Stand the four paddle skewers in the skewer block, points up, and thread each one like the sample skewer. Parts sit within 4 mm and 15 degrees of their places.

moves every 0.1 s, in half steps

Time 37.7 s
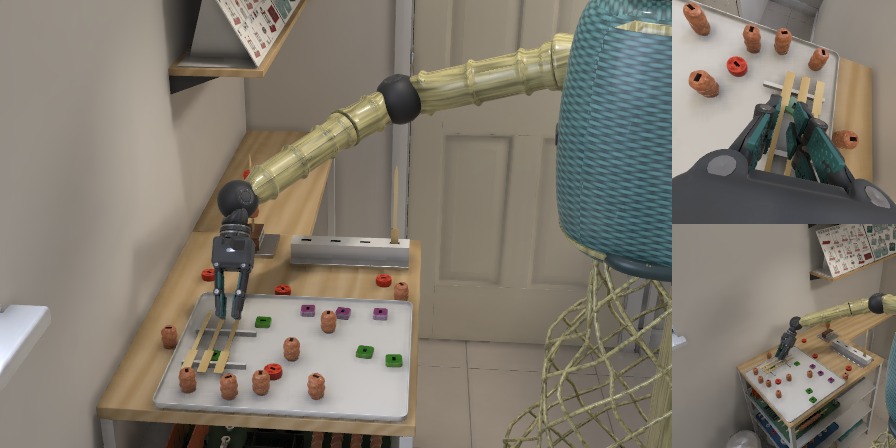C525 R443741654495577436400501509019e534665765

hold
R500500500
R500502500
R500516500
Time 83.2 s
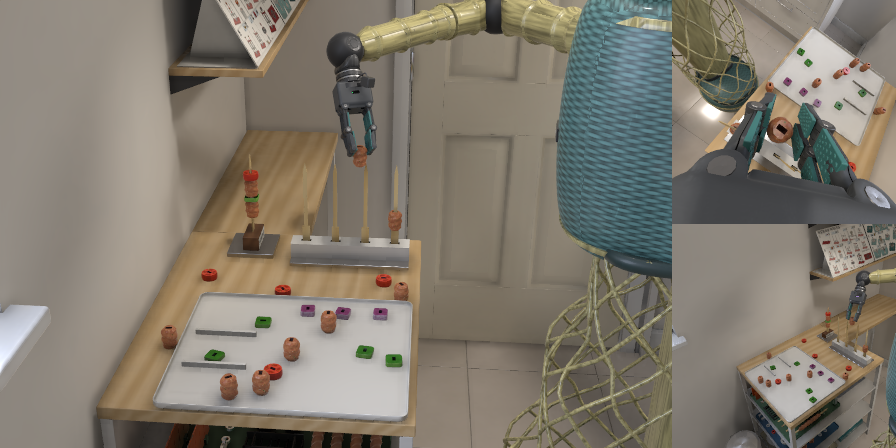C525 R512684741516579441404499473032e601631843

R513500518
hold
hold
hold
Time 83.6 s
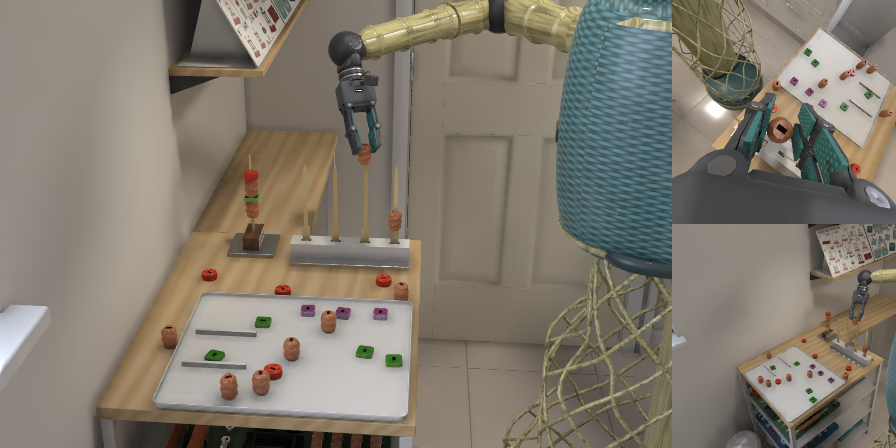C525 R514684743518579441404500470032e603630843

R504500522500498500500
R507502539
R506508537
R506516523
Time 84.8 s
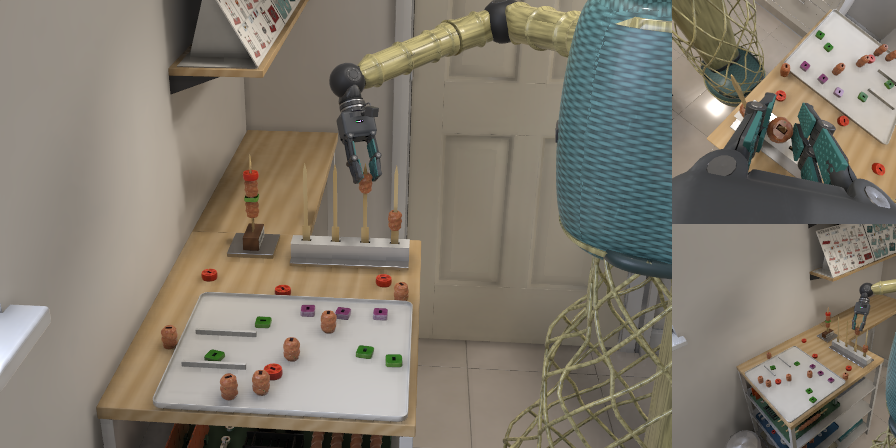C525 R515707750519578441405500469032e605638844

R499590496
R499584496
R499566496
R502544498
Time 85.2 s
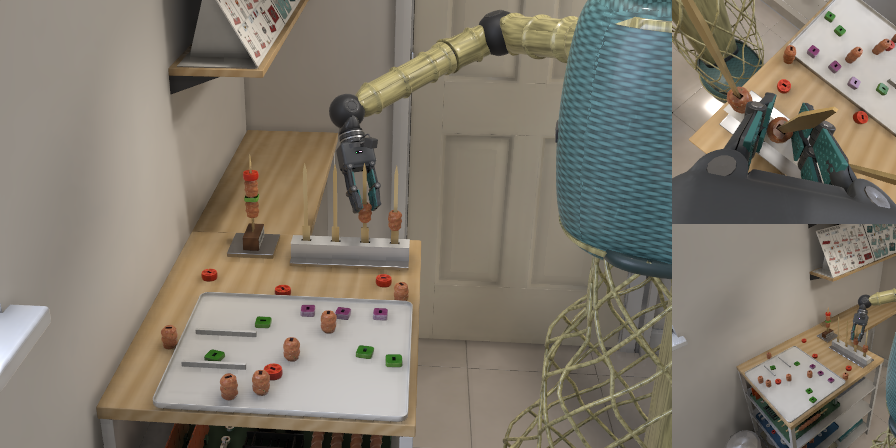C525 R515725750519578441405500469032e603645842

R502522498
hold
hold
hold
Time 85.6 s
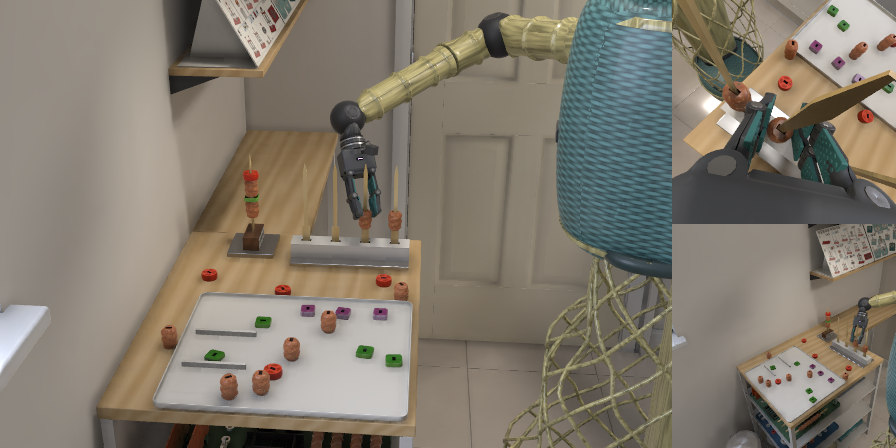C525 R515728749519579441405500470032e603646842

R500500500500500500515
R500500500500500500513
hold
hold
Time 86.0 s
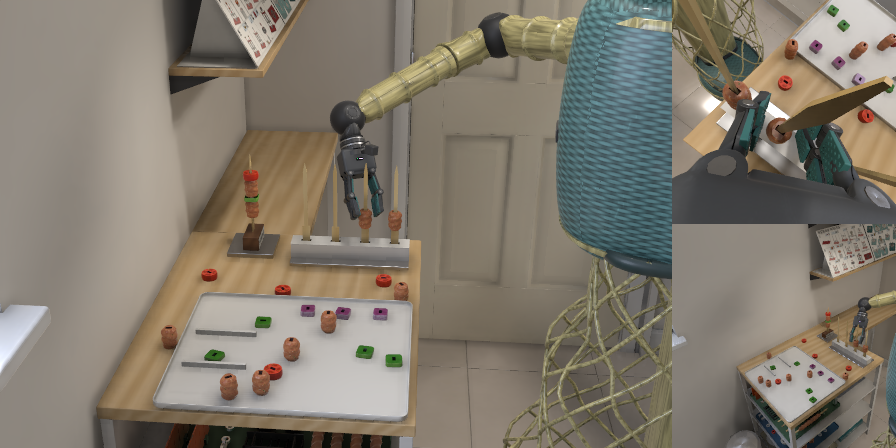C525 R515728750519579441405500470046e603646842

hold
hold
R500466498
R500432498
R500404498
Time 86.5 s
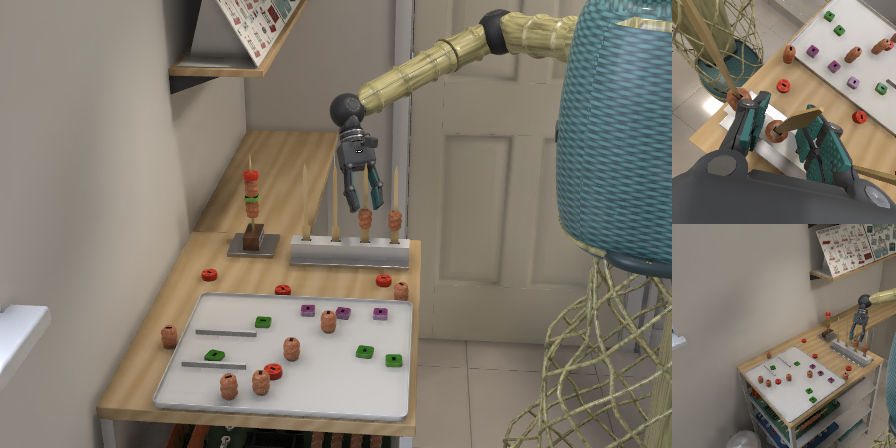C525 R515721750519579441405500470046e604643842

R502394498e514466510
R502388500e512466508
R500388498e505464505
R492394491
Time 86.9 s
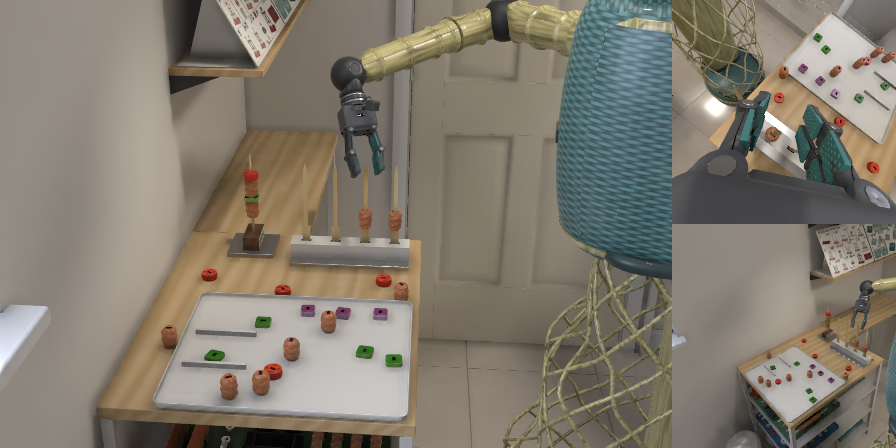C525 R515698750518579441405500470046e606635844

R480406479
R454450455500506498500
R428496435500514498500
R418528425500516500500
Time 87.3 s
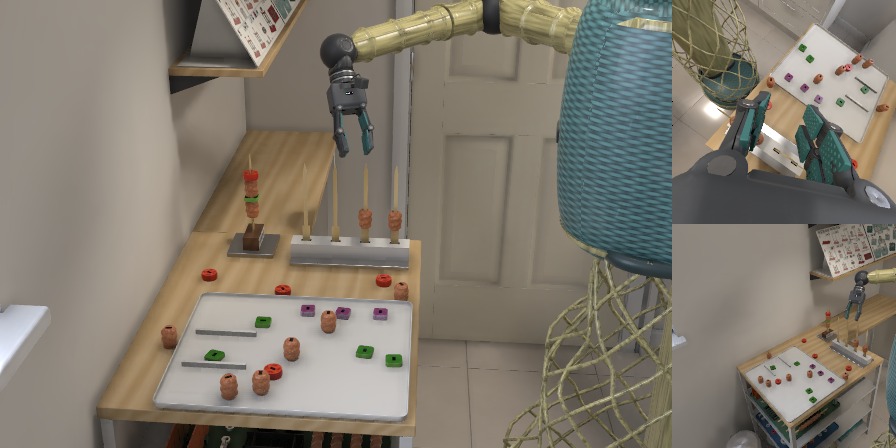C525 R506686741516579441403500474046e597631841

R418538425500514500500
R424542426498514500500e421526455
R425544428500514502500e427528454
R423546428500514502500e428530449
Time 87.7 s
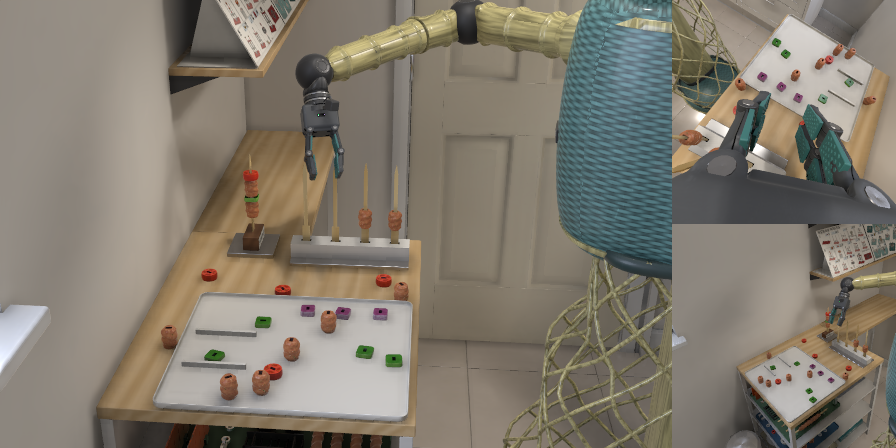C525 R490694726511579439401501484046e579635831

R421546428500514502500e428526445
R422548426500516502500
R423546428500516502500
R423544428500514502500
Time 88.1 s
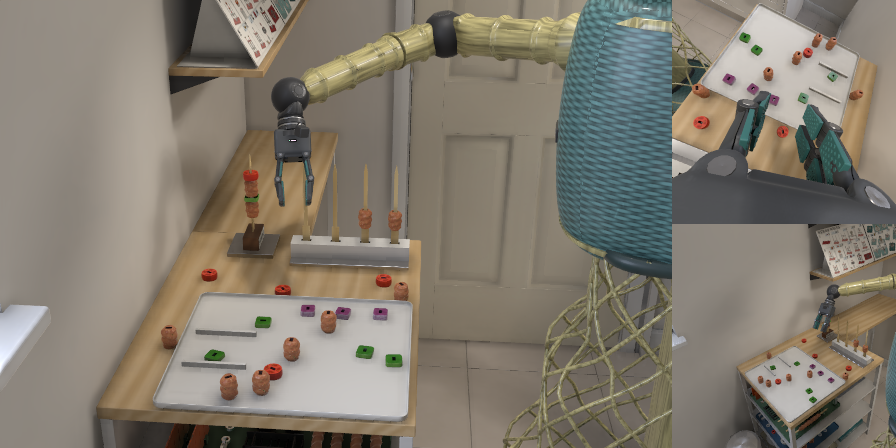C525 R473704710504579438400501494046e564640818

R423546428500514502500
R422548426500514502500
R423548428500514502500
R423546428500516502500
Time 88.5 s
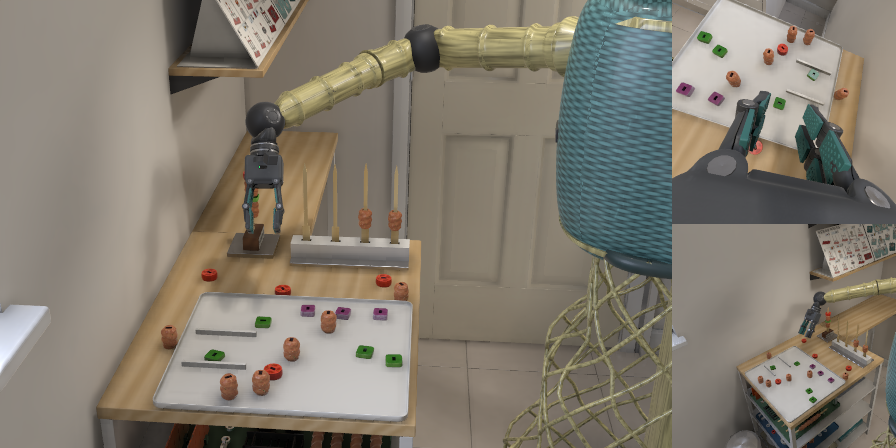C525 R456713695499579438400501503046e550646802

R423546428500516502500
R423546428500514502500
R423546428501514504500
R423546428503516504500
